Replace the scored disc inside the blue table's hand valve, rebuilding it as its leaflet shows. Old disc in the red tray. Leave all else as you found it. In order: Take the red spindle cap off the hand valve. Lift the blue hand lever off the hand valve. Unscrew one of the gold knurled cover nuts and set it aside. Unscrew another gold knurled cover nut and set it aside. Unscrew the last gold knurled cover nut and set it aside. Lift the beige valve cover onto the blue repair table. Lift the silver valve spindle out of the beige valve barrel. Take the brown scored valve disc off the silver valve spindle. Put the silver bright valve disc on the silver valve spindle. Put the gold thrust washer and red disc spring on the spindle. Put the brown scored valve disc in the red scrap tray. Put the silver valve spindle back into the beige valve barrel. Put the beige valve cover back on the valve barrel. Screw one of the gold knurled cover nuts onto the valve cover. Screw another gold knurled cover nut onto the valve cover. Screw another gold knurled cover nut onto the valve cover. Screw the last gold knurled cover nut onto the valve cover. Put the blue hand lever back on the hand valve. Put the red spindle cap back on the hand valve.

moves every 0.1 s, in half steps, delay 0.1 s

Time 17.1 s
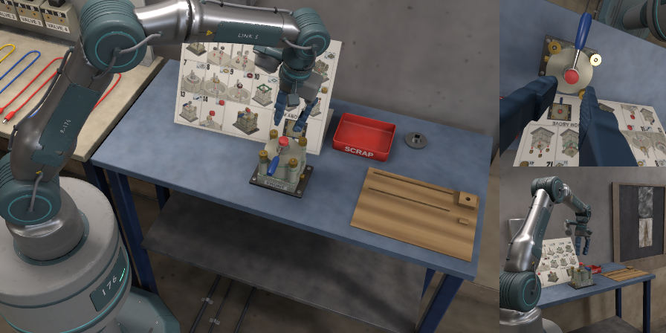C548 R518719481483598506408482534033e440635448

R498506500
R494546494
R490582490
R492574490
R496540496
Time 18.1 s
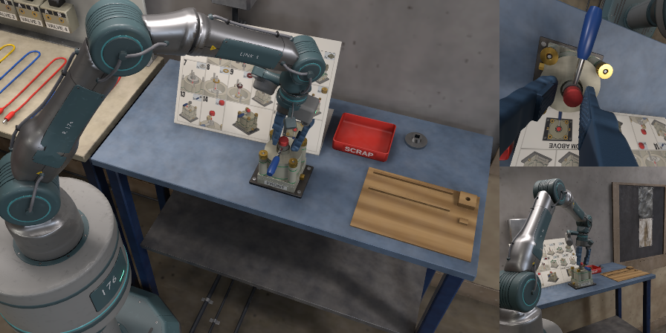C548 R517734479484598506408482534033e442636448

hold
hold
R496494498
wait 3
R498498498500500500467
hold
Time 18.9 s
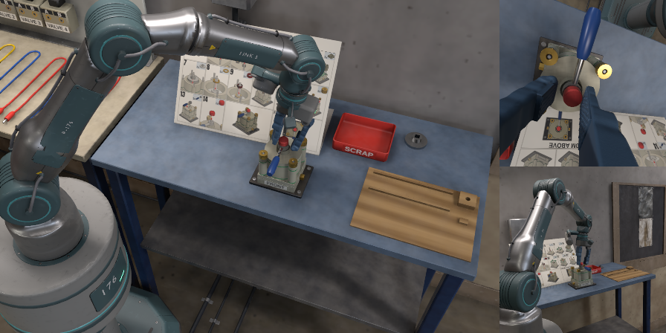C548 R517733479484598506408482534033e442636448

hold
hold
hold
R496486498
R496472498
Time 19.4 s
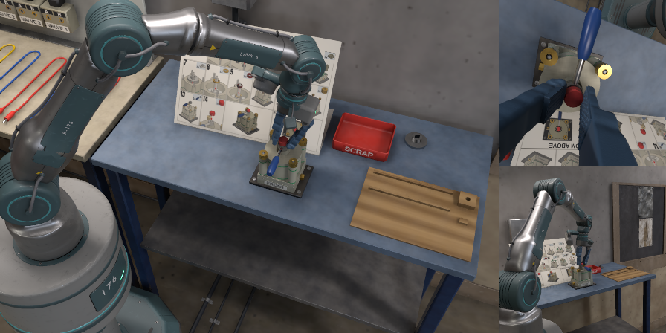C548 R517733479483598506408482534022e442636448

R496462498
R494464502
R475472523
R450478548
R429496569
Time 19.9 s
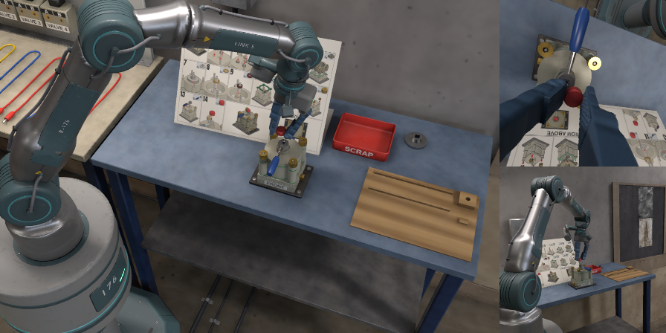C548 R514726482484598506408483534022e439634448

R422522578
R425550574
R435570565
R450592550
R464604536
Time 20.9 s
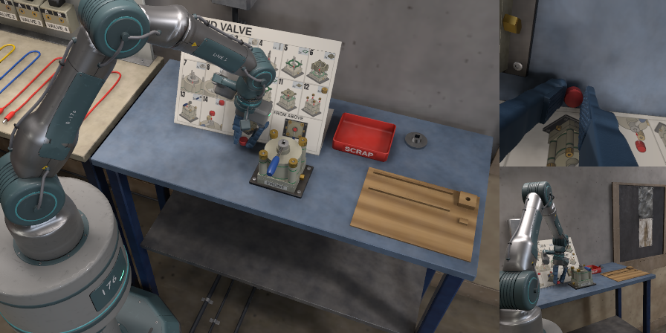C548 R492760505483598506408482534022e438637462

R498516498
R498504498
hold
hold
R498498500500500500512
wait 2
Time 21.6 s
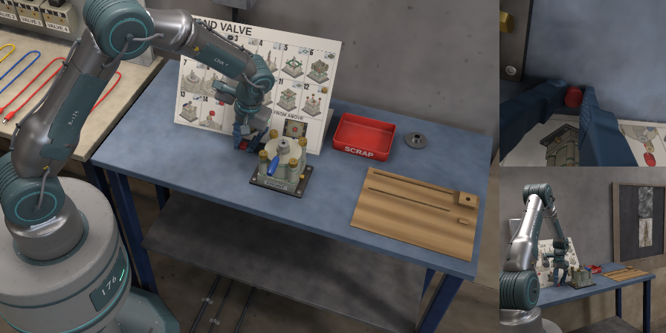C548 R492764505484598506408482534022e440639463

R498496498
hold
hold
R500498498
R498484498
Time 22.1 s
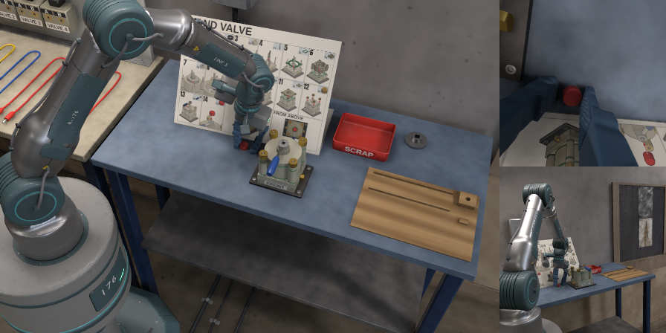C548 R492764505484598506408482534033e439639463

R496462498
R496430496500500498500
R502406494
R513392483500500498500
R525388471498500498500
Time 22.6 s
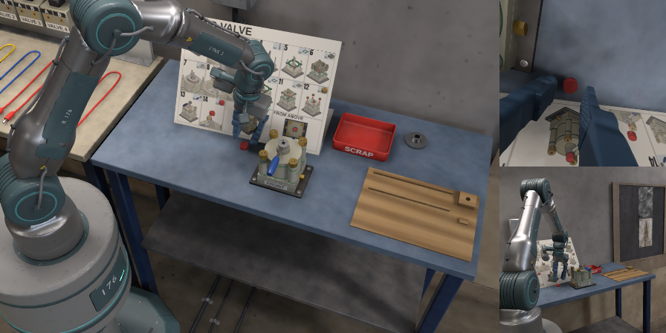C548 R492751504485599506408483534034e434634459

R540398454498500496500
R553414439
R566438425498500498500
R574460418498500498500
R569488427498500498500
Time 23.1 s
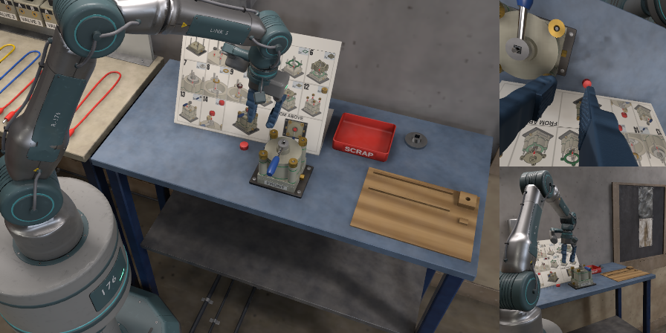C548 R504728492487599506407486535034e431630451

R553510441498500498500
R528532467
R509544486
R498542496
R498528498
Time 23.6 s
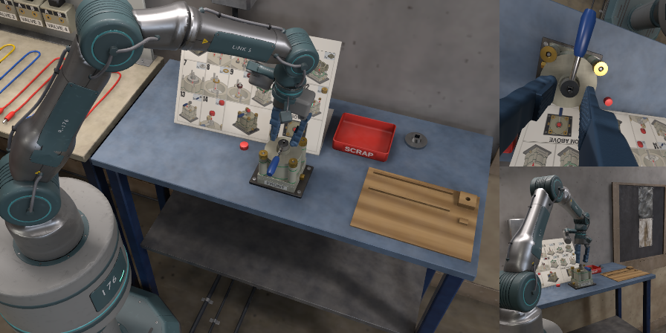C548 R516732480488599505407487535034e439634448

R500514498
hold
R500498498
hold
hold
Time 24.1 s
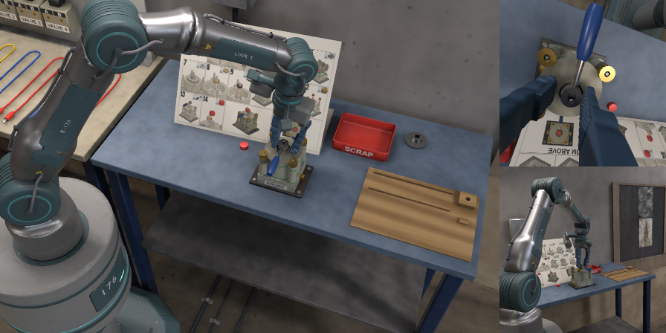C548 R517736479488599504407487535034e441635448

hold
R498496500500500498481
hold
R496496498500500500500
R498498498
hold
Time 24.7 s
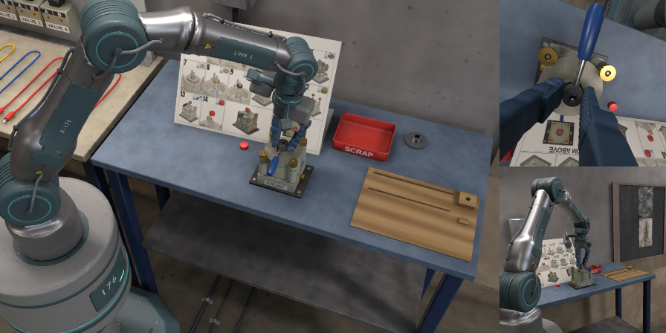C548 R517736479489599504407488535024e440635448

hold
R496492498
R496482498
R496470498
R496458498
R484452507
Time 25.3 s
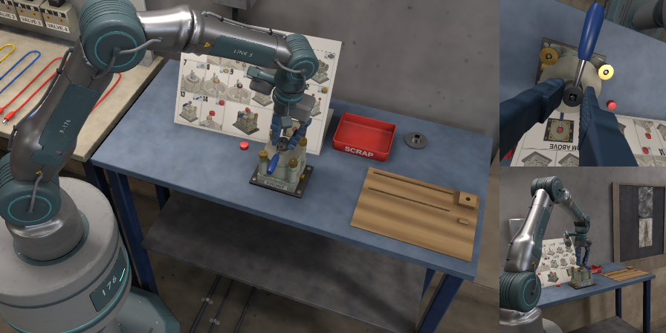C548 R517733479488599504407488535024e440634448

R459448528
R432458549
R409480566
R397504575
R396522577
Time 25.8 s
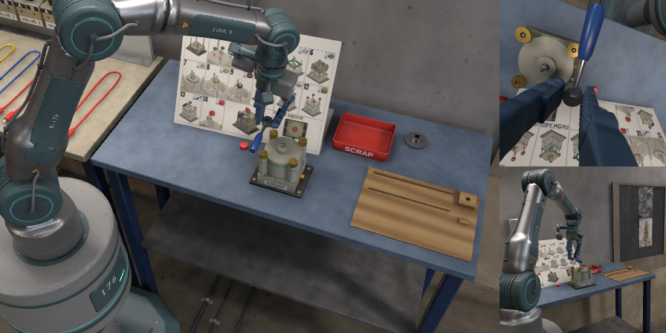C548 R505724488489599504407488535024e429628449

R399538573
R405556569
R419578560
R434598547
R455606532
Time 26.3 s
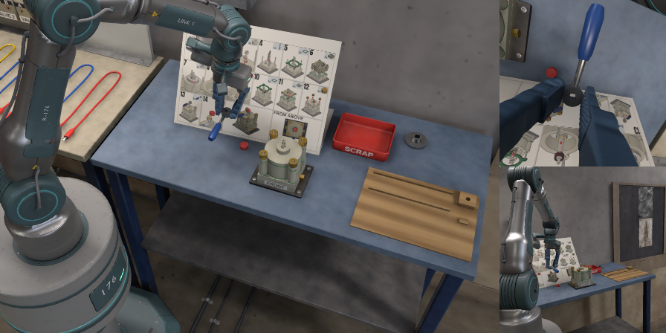C548 R480736507489599504407488535024e419625455

R475600517
R488584507
R494562500
R496540498
R498524498
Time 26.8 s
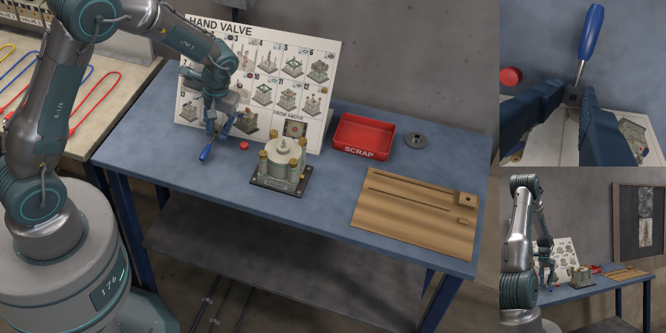C548 R473760512488599504407487535024e426632464

R498514500
hold
hold
R498504500500500500510
R498504500500500500509
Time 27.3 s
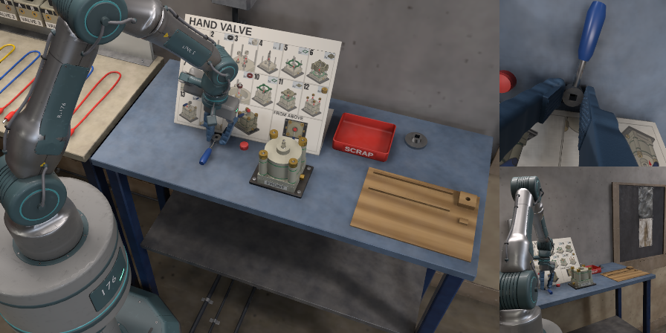C548 R473764512489599504407488535024e428633465

hold
hold
R496490498
R494472500
R496452500500518500500
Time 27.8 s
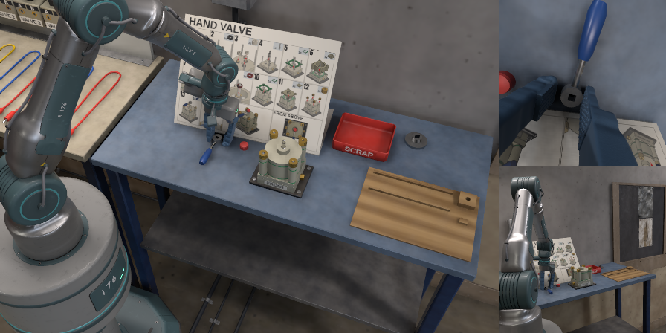C548 R473764512489599504407488535033e428633465

R500440500500554500500
R510434498502588502500
R518432491502606502500
R527434481502612502500
R535438472502614502500
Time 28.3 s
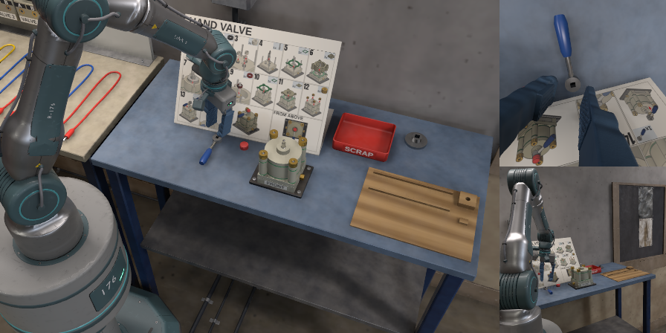C548 R475749511492599511439487578033e420627458

R542446462504616500500
R546454454502616498500
R550462448502614498500
R551468443502614498500
R553474437502614498500
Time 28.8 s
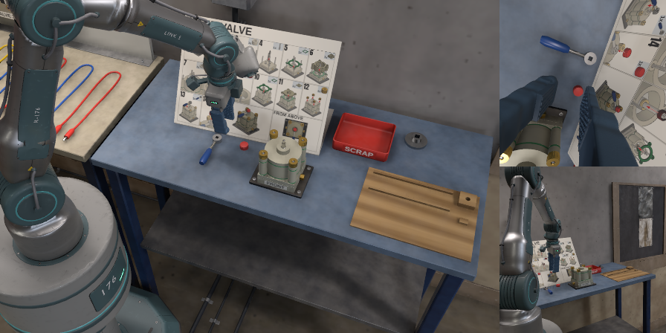C548 R487736501506599515537484591033e414622449

R553480433500614498500
R551484431500616496500
R549488432498616496500
R547490430498614496500
R547494430498614496500
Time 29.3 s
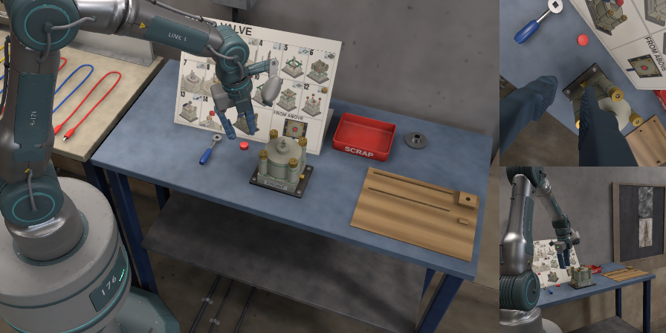C548 R501732485518598504597482513033e415621445

R541500436496610496500
R530510449496596498500
R516522465496570498500
R505532482498536498500
R498532494
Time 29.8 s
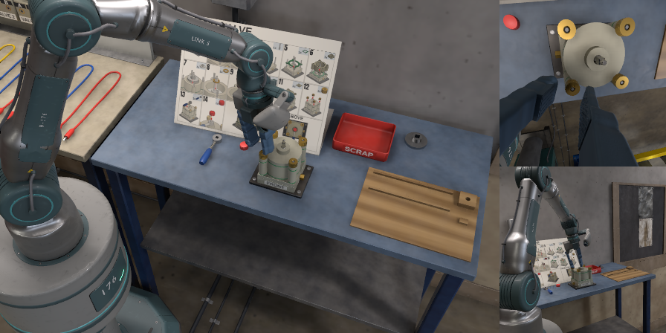C548 R511734470515598487572480433033e423625446

R496524500
R496514500
hold
hold
R498496500
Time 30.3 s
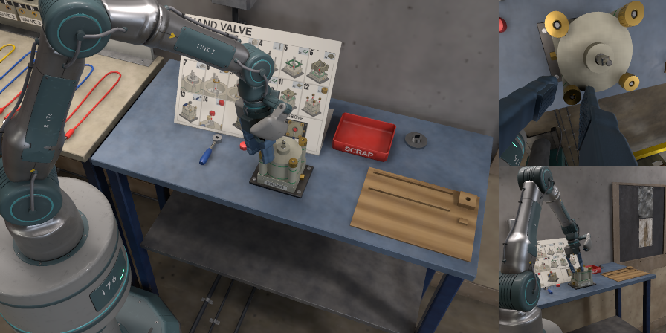C548 R511740470515598485568479430033e426626447

hold
hold
R498498498500500500467
hold
hold
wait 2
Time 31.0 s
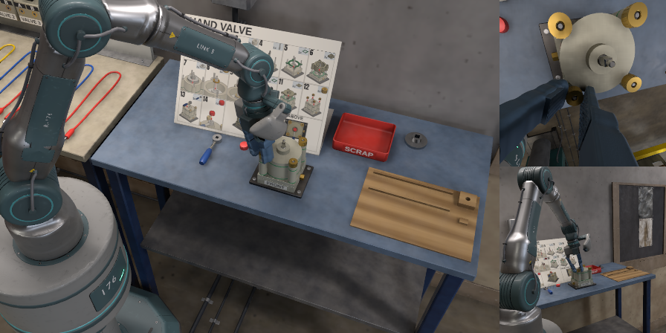C548 R510740471515598485569479430019e426626448

hold
R504494496500494500500
R506494500500456500500
R508494504500412498500
R506494506500390498500
R504494508500388498500
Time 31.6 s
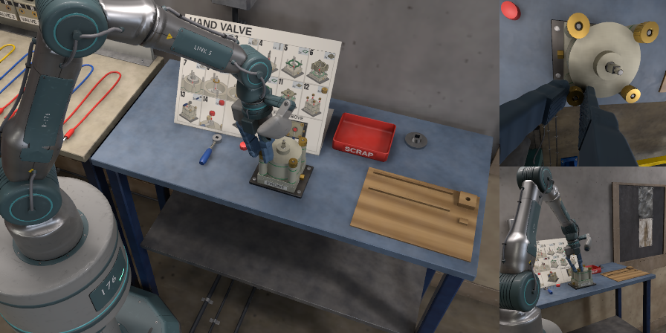C548 R511740471518598491587480454018e424626446

R502494508500390498500
R498494508500392498500
R496496508500394498500
R494496508500392498500
R490494508502390498500
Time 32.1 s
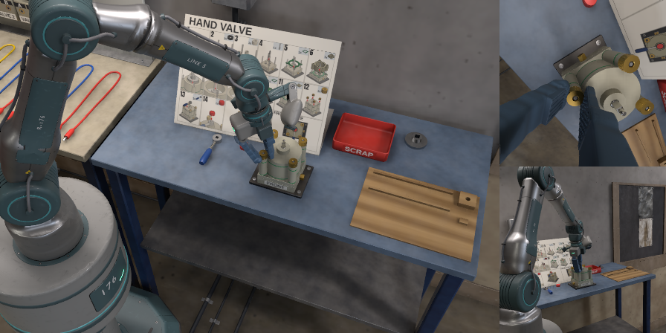C548 R511740474518598510586480547018e423624442

R488494507502384498500
R486494505502382498500
R484494503502380498500
R484494499502380500500
R484496497500380500500
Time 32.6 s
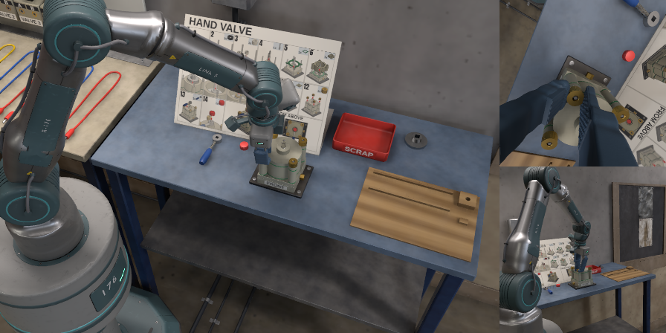C548 R509740476501598521503479598018e429627441

R486496493500380500500
R488496491502380500500
R487496489502382500500
R491496488500382500500
R493496486500380500500
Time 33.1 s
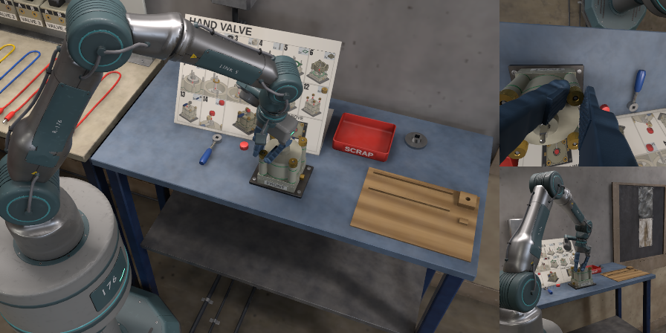C548 R506740475482598510415479548018e436631444

R495496486500380500500
R499496486500382500500
R501496486500382500500
R505496488500382500500
R508496490500380500500
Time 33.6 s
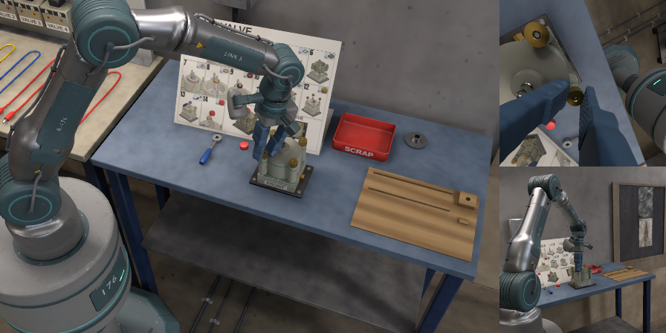C548 R506740472483598488418479447018e437633449

R510498492500380500500
R510498496500382500500
R510498498500396500500
R506498500500438500500
hold
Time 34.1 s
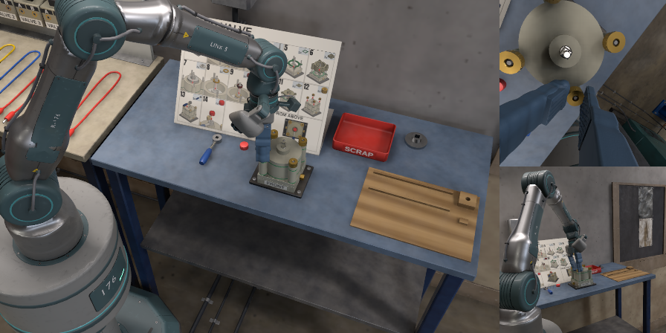C548 R508740470502598479506479402018e431630450

hold
R500498500500502500510
hold
hold
hold
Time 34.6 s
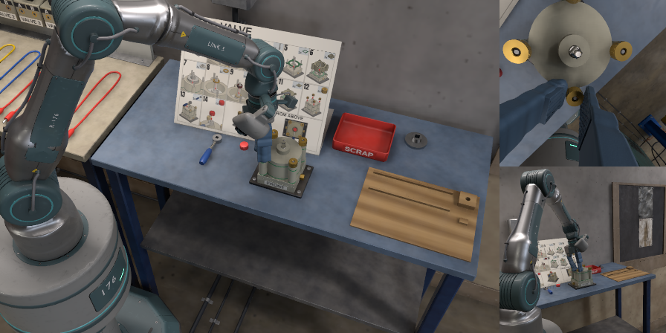C548 R509740470503598479515479403026e430629450

hold
R494494498500512500500
R494488494500528500500
R490488494500560500500
R484492499500592500500
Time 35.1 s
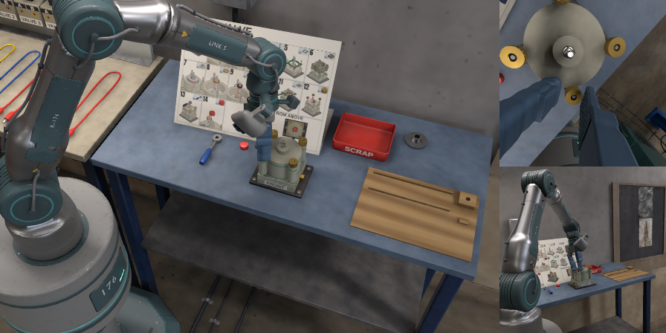C548 R509738470501598479502479402028e430629450

R482496505500612500500
R484498507500618500500
R486498509500618500500
R486496511502616500500
R491496512502616500500
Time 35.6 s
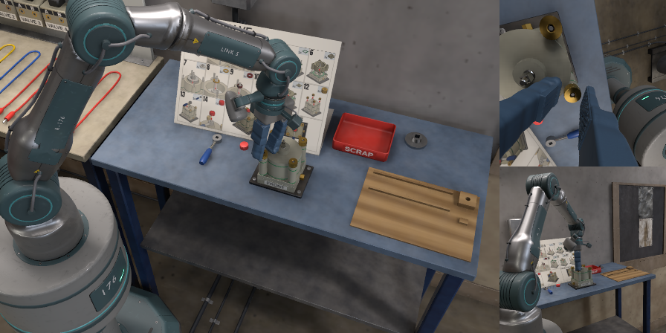C548 R505738471483598488417480447028e435632449

R493498514502616502500
R497498516502616502500
R501498514500618500500
R505496514500618500500
R507496512500616500500
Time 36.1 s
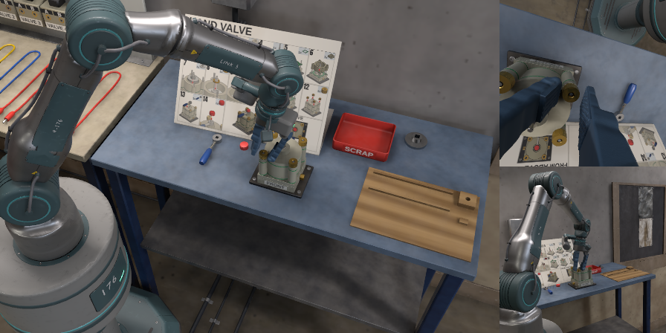C548 R505738475482598509414479547028e435631445

R510496508500616498500
R512496505500616498500
R512496503502616498500
R514498501502618498500
R514498497500618500500
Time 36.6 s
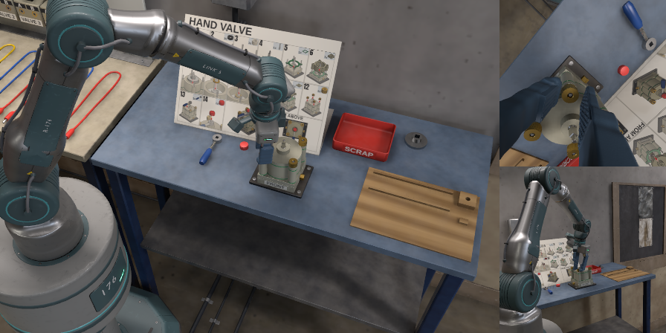C548 R508738477500598521499479598028e429627442

R512496493500616500500
R510496490500614500500
R507496488498610498500
R505496488498608498500
R503498488500606500500
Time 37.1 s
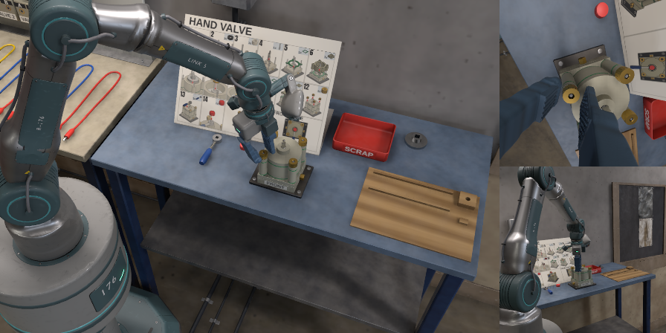C548 R512738475518598511583479551028e423624442

R501498484500608500500
R499498482498610500500
R493500484498606500500
R491506488500590500500
R492510492500568498500
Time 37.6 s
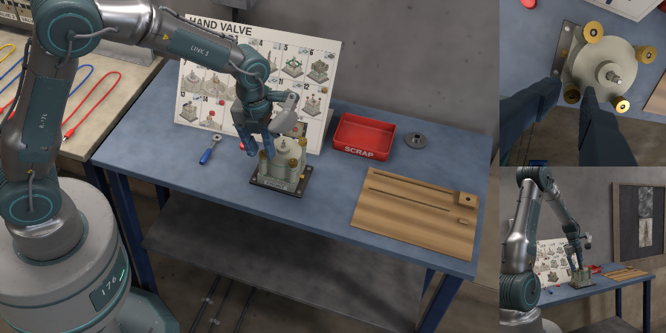C548 R512738472519598492590479462028e423625445

R494506496498536500500
R494500498498512500500
hold
hold
R498498500500500500471
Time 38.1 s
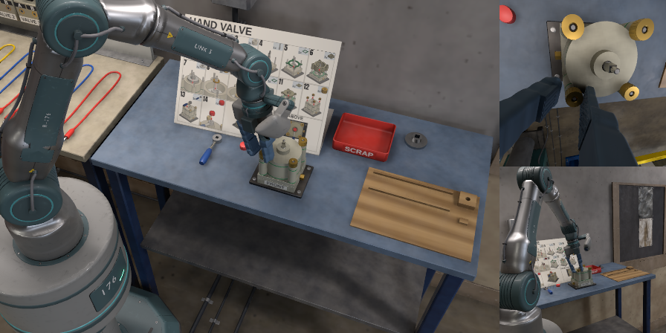C548 R511740471517598487579479442028e425626447

hold
hold
hold
R500496500502486500500
R502496504502444500500
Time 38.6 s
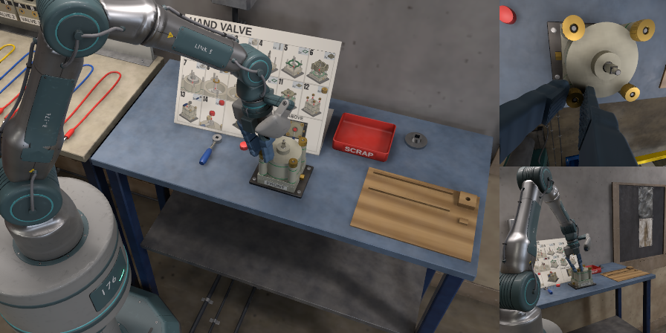C548 R511740471517598487579479442019e425626447

R502496508500404500500
R500496510500390498500
R498496510500392498500
R496496510500394498500
R494496510500394498500
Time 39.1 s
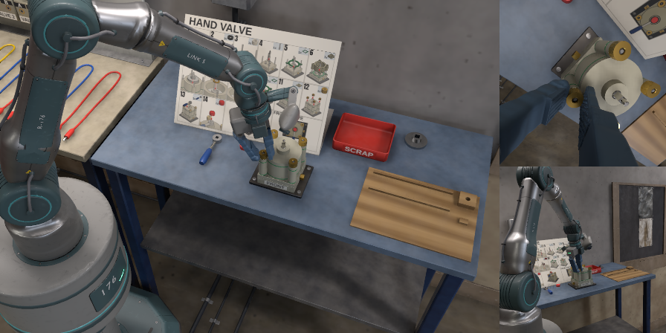C548 R511740474520598505596480521019e423624444

R492496508500392498500
R490496508500390498500
R490496506502388498500
R488496505502386500500
R488496503502384500500
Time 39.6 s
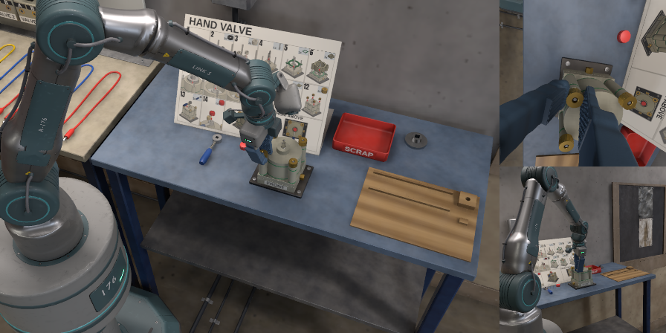C548 R509740476507598519535479592019e426625441

R486496501502384498500
R488496499502384498500
R488496497502382498500
R488496495500382500500
R490496494500384500500
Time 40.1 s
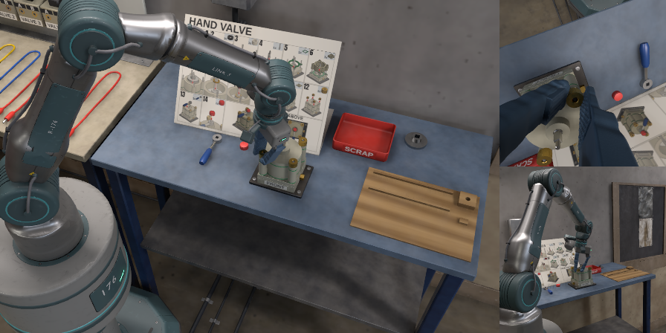C548 R506740475487598516437480575019e433629443

R492496492500384500500
R494496490502382500500
R496496490502382500500
R498496490500384500500
R500496490500384500500
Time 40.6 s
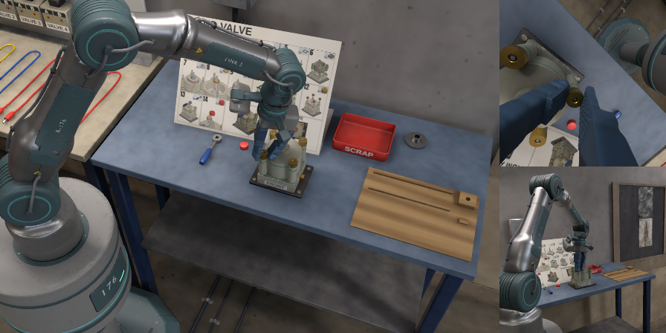C548 R505740472480598496404480482019e437633447

R502496492500384500500
R504498492500382500500
R504498494500382500500
R506498496498384500500
R506498498498386500500
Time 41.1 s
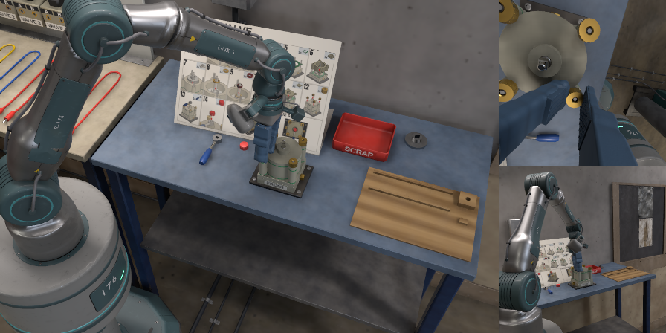C548 R507740470494598481468480407018e434631450

R502498500498416500500
R498498500498462502500
hold
R494498500498498500500
hold
